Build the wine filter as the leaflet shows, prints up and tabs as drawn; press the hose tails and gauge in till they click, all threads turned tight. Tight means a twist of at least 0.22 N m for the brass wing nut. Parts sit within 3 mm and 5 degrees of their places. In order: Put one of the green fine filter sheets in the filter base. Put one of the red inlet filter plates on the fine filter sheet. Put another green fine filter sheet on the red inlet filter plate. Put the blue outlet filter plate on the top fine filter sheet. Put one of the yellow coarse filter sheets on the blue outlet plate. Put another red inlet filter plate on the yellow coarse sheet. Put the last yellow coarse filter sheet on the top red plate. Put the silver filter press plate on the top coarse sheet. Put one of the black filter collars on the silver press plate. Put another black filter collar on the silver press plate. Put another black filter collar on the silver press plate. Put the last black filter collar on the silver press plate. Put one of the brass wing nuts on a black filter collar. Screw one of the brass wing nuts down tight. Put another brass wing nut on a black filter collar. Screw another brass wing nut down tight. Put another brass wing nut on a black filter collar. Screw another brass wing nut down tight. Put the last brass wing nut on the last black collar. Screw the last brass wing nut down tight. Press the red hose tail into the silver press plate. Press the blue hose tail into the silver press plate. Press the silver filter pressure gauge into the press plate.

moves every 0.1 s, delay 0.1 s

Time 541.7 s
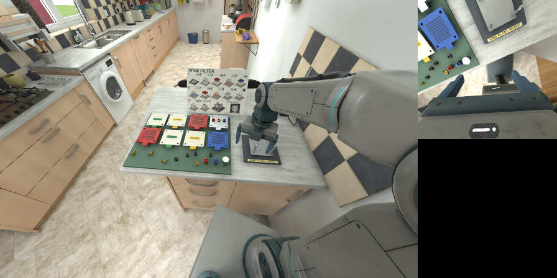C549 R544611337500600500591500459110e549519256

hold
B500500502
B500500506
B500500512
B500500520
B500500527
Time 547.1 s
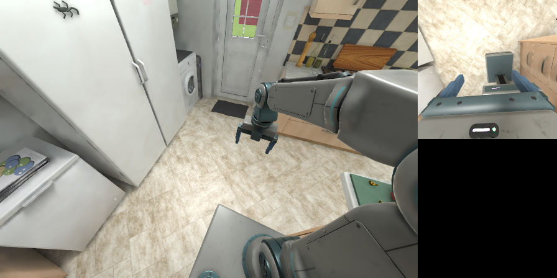C549 R544611337500600500591500459110e550519259

B547500500
B534500501
B518500501
B505500498
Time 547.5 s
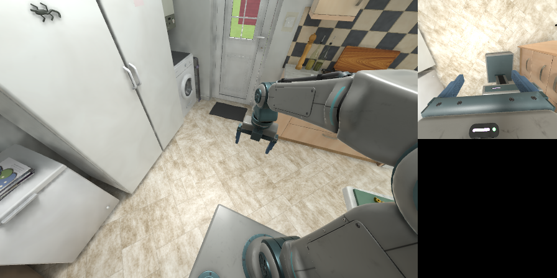C549 R544612337500600500591500459110e549519256

B499500492
B498500484
B499500475
R501500500 B500500467
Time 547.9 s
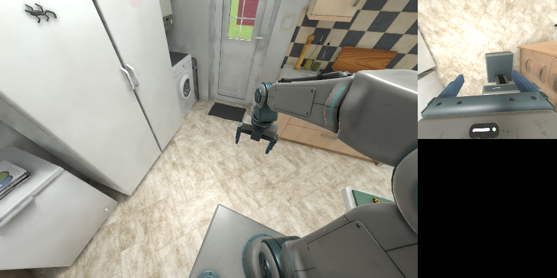C549 R544611337500600500591500459110e549519256

B500500460
B500500454
R501500500 B500500448
B500500441
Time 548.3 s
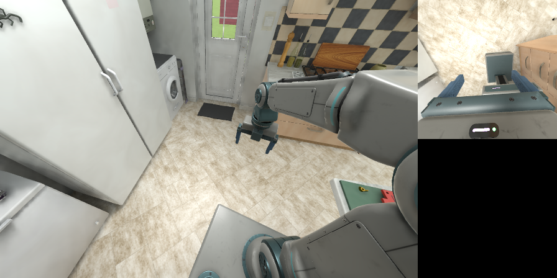C549 R544611337500600500591500459110e549519256

B500500435
B500500430
B500500425
B500500420
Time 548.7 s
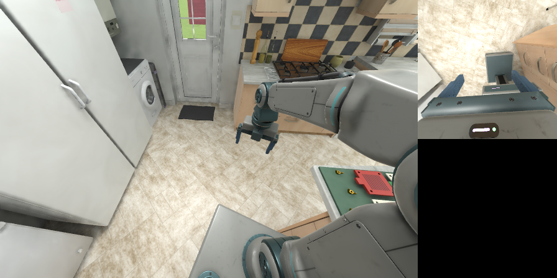C549 R544611337500600500591500459110e549519256

R501500500 B500500416
B500500414
B500500411
B500500409
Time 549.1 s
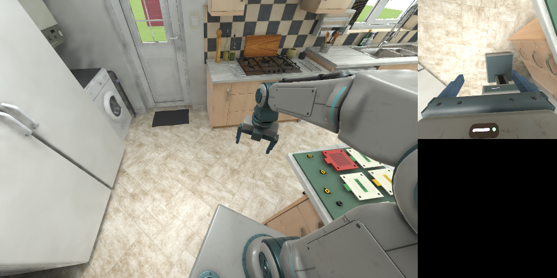C549 R544611337500600500591500459110e550519256

B500500407
B500500407
B500500407
B500500408
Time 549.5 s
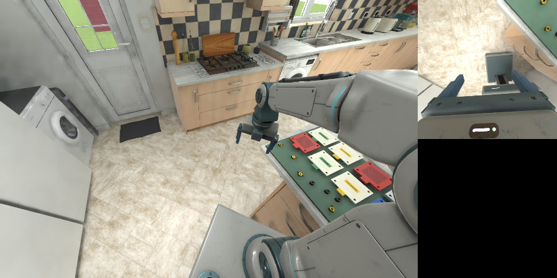C549 R544611337500600500591500459110e550519256

B500500410
B500500413
B500500416
B500500419
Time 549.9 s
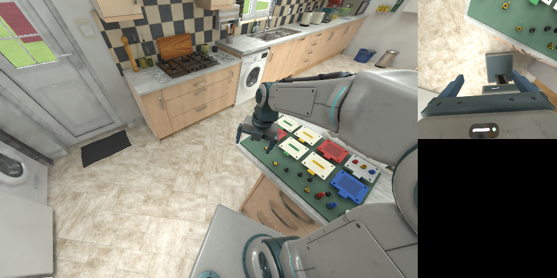C549 R544611337500600500591500459110e549519256

B500500423
B500500428
B500500433
B500500439
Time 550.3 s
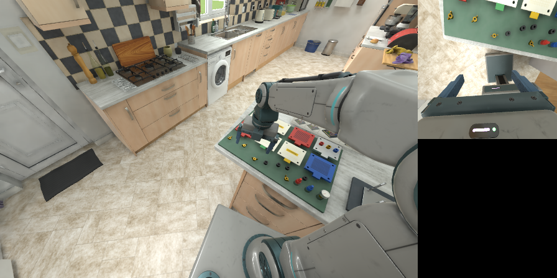C549 R544611337500600500591500459110e549519256

B500500446
R499500500 B500500453
B500500460
B500500466
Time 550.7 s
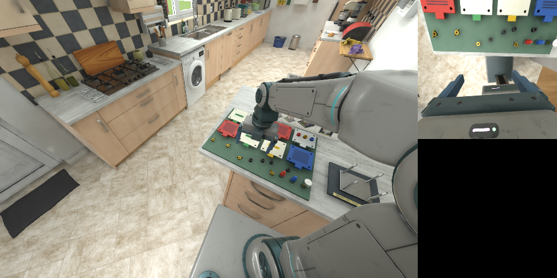C549 R544611337500600500591500459110e549519256

B500500474
B500500482
R499499500 B500500490
hold
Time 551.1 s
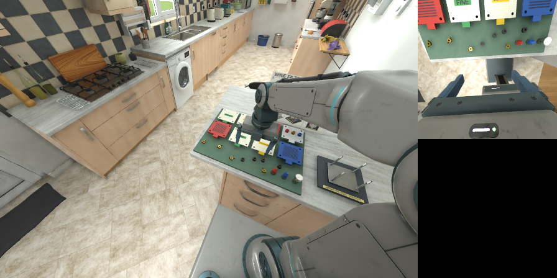C549 R544611337500600500591500459110e549519256

hold
hold
R500507508501500500460
R501516517502500499460
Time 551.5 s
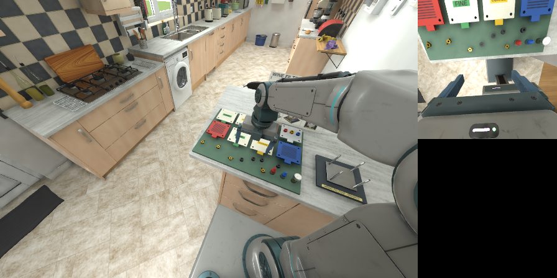C549 R544611337500600500591500459104e549519257

R501526529503501498460
R501532536504501498478
R501536541505501498500
R502538543505501498500
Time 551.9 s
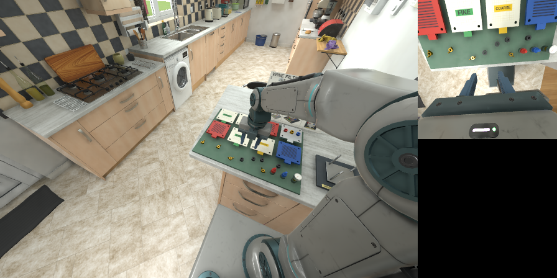C549 R544622349502600505591500458048e547521272

R502539543505501498500
R502538543505501497500
R502536541505501497500
R501534539505501498500
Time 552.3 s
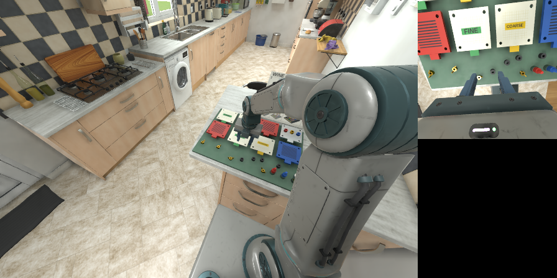C549 R544637366506599510590499456048e545529291

R501527531505501499500
R501519522
R501509512502500499500
hold
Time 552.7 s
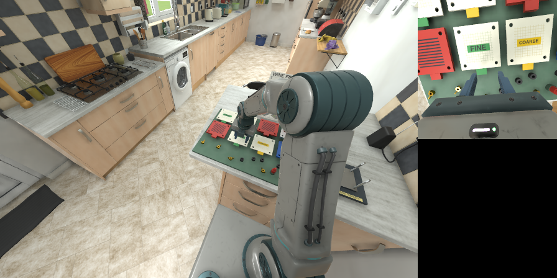C549 R545647378507599515589500455048e544535301

R500500501
hold
hold
R493503499501499500500
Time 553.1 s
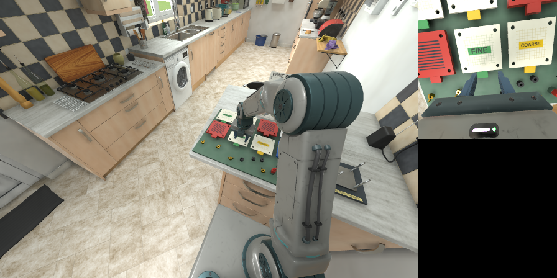C549 R545648378508599515589500455048e544535301

R487507498
R486512497501498500500
R491516498
R497520499
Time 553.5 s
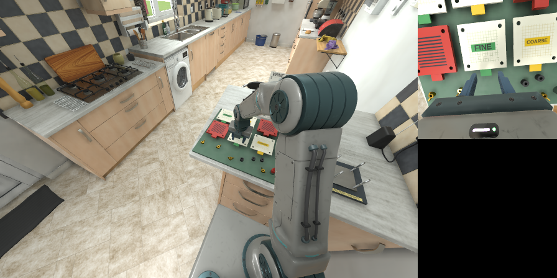C549 R541651378508598517590500457048e542536302

R499521500
R500518500
R500513500
R500507499
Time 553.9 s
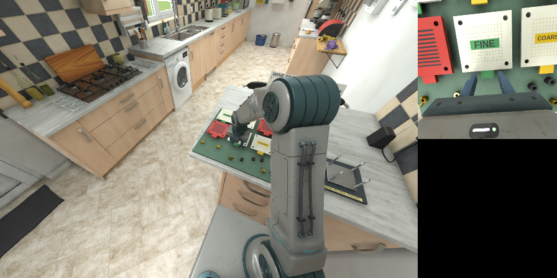C549 R540659377507598517590500457048e541539306

R500502500
hold
R500500500500500500467
R500500500
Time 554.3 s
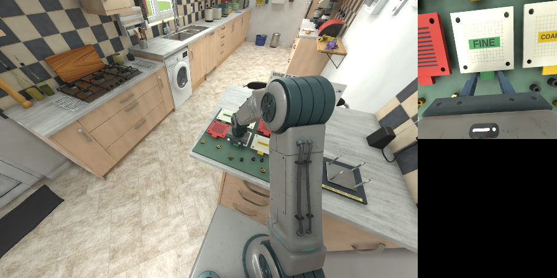C549 R540660378507598517590500457048e540539307

hold
hold
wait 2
R500489500
R502479499
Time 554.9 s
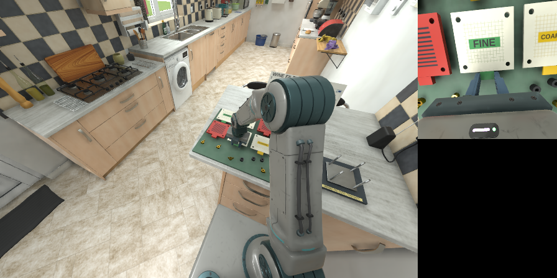C549 R540660377507598517590500457031e541539306

R510473494
R521476488
R535480481
R545484476
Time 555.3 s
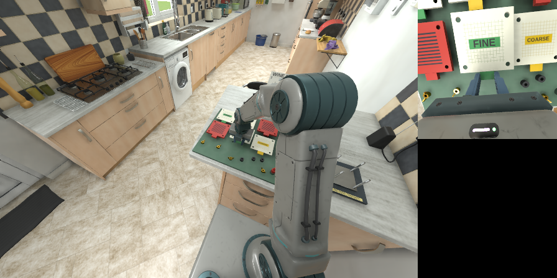C549 R545650375507598517590501457031e545533298

R551488473
R551490472
R551491472499501500500
R551490472
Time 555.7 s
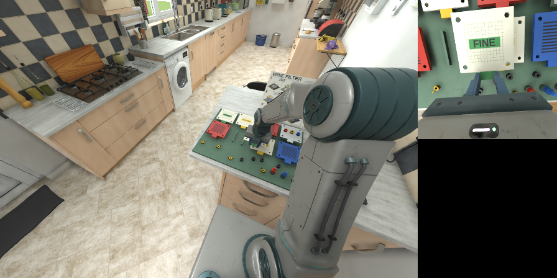C549 R565645364507598517590501457031e554528289

R551490472
R551490472
R551491472
R552491472
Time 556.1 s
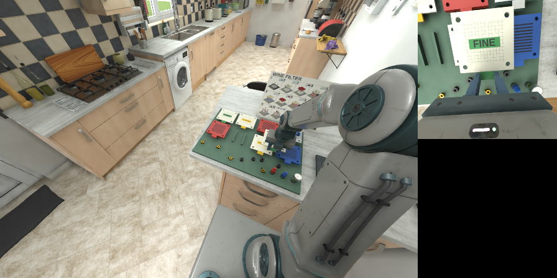C549 R586641353507598516590500457031e561525281

R551491472500501500500
R551490472
R551490472
R551491472
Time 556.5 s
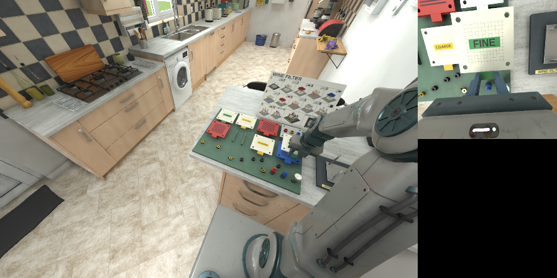C549 R606637342507598516590501456031e566524275

R551491472
R551491473
R551491472
R551491472
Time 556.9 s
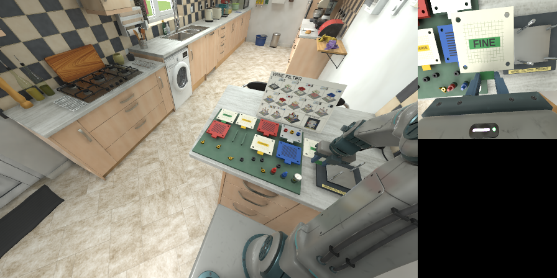C549 R627634331507598516590501456031e572524272

R552490472
R550491473500501500500
R544493476
R536497481
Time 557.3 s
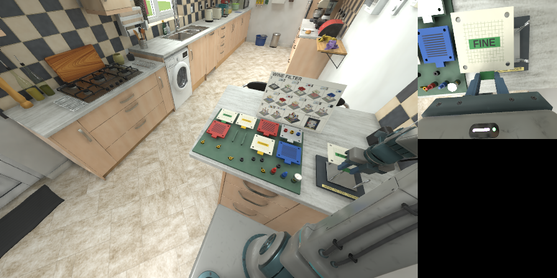C549 R647630319507598516590501456031e580526271

R523504488
R511510494
hold
R500503500
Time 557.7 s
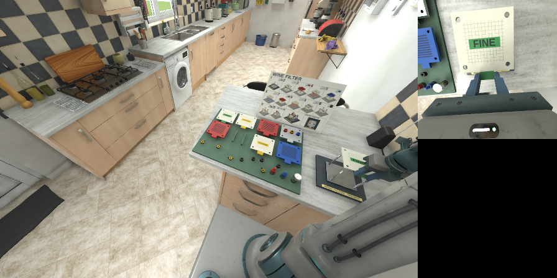C549 R655632315507598516589501455031e585528272

hold
hold
R500501500
R500503499
R501505498501499499500
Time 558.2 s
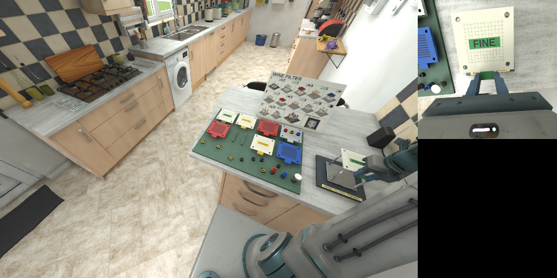C549 R655632315507598516589501455031e585528272

R502506498
R501505498501499499500
R501505498
R501505499500499499500
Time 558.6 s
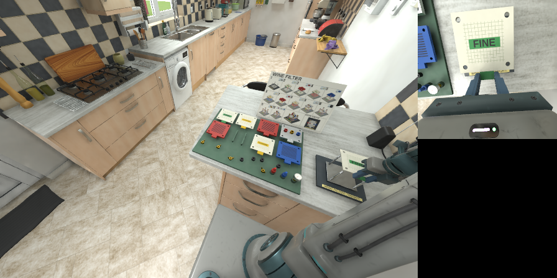C549 R656635314508598517590500457031e586529271

R501506499
R500506500500499500500
R500506500
R500506500
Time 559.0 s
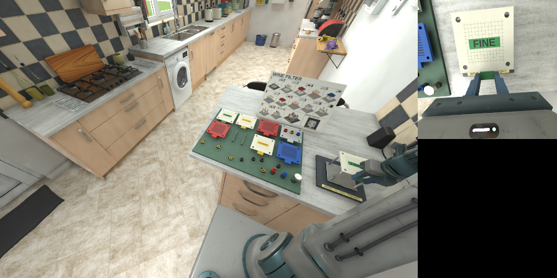C549 R656637314508598517591500458031e587529272

R500506500
R500506500
R500506500
R500505499
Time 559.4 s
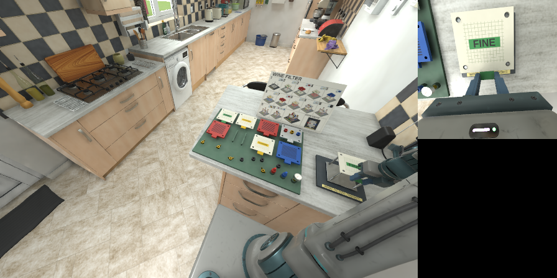C549 R656640314508598517591500458031e588530273

hold
hold
hold
R500510500
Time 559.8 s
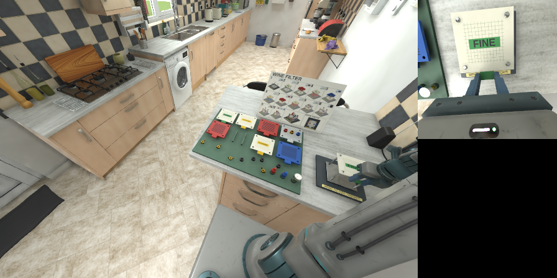C549 R656641314508598517591500458031e588530273

R500520500
R500529500
R500531500
R499530500
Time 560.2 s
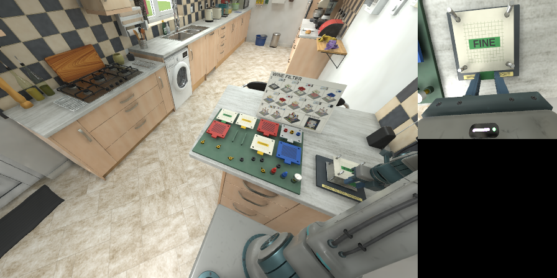C549 R656650314508598517591500458031e594534275

R499527500
R500521500
R500514500
R500506500
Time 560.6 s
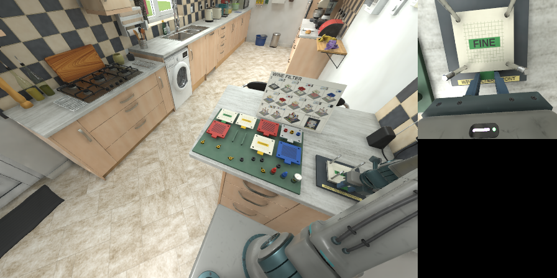C549 R656659314508598517591500458031e598537277

hold
hold
R500500500500500500513
hold
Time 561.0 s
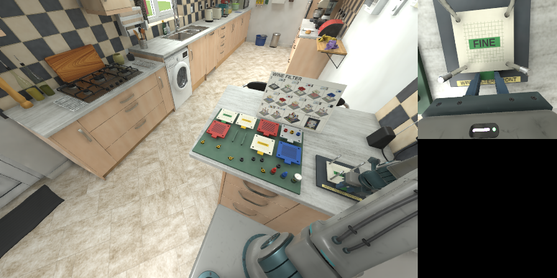C549 R656660314508598518591500458042e599537277

hold
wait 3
R499492501
R496484502
R486482505
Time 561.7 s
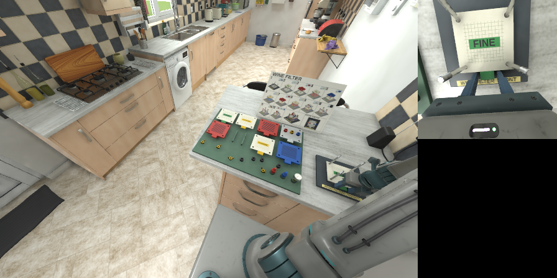C549 R656658314508598518591500458044e596536276

R474487508
R461492514
R452495518499500500504
R447497521
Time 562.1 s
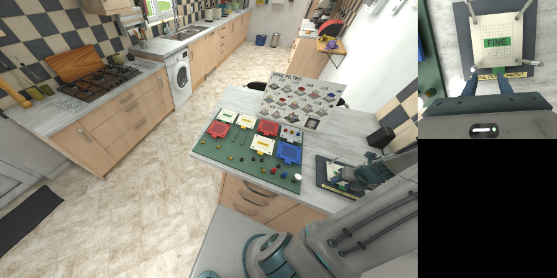C549 R644653318508598518591500458045e587531277

R448498524500501500500
R451498528
R454498531
R456498536
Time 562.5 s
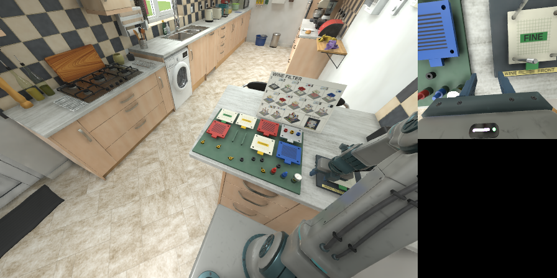C549 R624652328509598517590499457048e576528280

R460498540499500501500
R464498544
R468499547
R472499549
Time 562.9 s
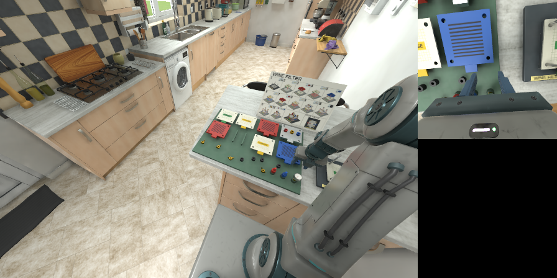C549 R608652344508598516590500457048e568529288

R476498551
R480498553500501500500e486514530
R482499554e487517531
R482499554e489519531
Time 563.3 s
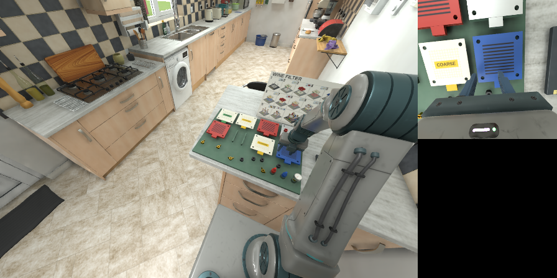C549 R599651365508598516590500456048e563535300

R483499553
R483498552
R484499549
R487499539
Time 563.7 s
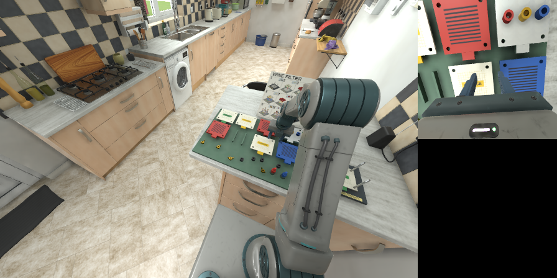C549 R591650386508598515590500456048e559544312

R491499527
R495499514
hold
hold
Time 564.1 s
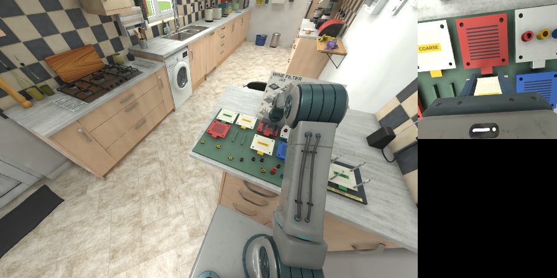C549 R588650396508598516590500456048e558547316

hold
hold
R501507501
R501514502500499500500
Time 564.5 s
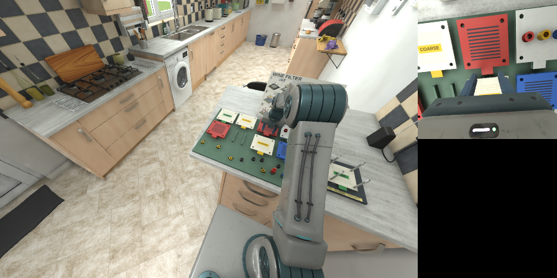C549 R588651396508598516590500456048e559548316

R501519502
R501518501500499500500
R501516500
R500512500
